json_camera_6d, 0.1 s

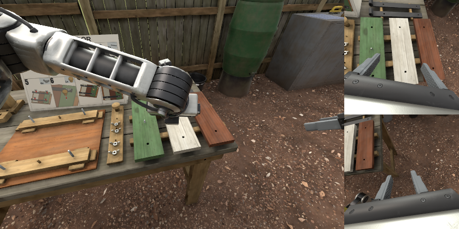R 378 25 380, -19 19 96, 95 -21 23, 46. L 6 -6 446, 4 16 99, 100 4 -5, 104. Base. Head 12 42. Camera 434, 0 -74 -67
{"right": {"position": [0.378, 0.025, 0.380], "rotation": [-0.244, -0.959, 0.145, 0.950, -0.206, 0.233], "gripper": 0.046}, "left": {"position": [0.006, -0.006, 0.446], "rotation": [0.050, -0.986, 0.158, 0.998, 0.043, -0.052], "gripper": 0.104}, "base": [0.000, 0.000, 0.000], "head": [0.211, 0.734]}

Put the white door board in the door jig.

{"right": {"position": [0.378, 0.024, 0.380], "rotation": [-0.244, -0.959, 0.144, 0.950, -0.206, 0.234], "gripper": 0.046}, "left": {"position": [0.028, -0.002, 0.464], "rotation": [-0.121, -0.980, 0.156, 0.988, -0.104, 0.111], "gripper": 0.104}, "base": [0.000, 0.000, 0.000], "head": [0.210, 0.733]}
